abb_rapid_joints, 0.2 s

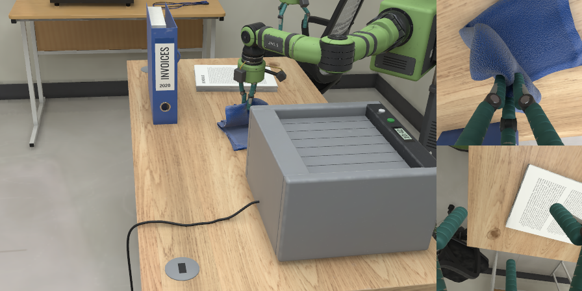R joints 118 1 -105 73 -59 86 -113, 474 54 225, 0 0 -100, 0 100 0, 102. L joints 44 94 -47 108 93 -82 68, 372 463 94, 6 -4 -100, -80 59 -7, 10. Torso joints 599. Camera -484 1851 839, 50 -72 -48, -81 -58 4
T_ROB_R: MoveAbsJ [117.8,1.3,-105.3,73.0,-59.1,85.6,-113.4], vmax, fine, tool0;
T_ROB_R: g_MoveTo 102.0;
T_ROB_L: MoveAbsJ [43.9,94.4,-47.4,108.2,93.3,-82.0,68.4], vmax, fine, tool0;
T_ROB_L: g_MoveTo 10.0;
Set_torso [598.9];

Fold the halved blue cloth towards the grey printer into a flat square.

T_ROB_L: MoveAbsJ [42.8,96.5,-49.3,108.5,94.0,-78.5,66.9], vmax, fine, tool0;
T_ROB_L: g_MoveTo 5.5;
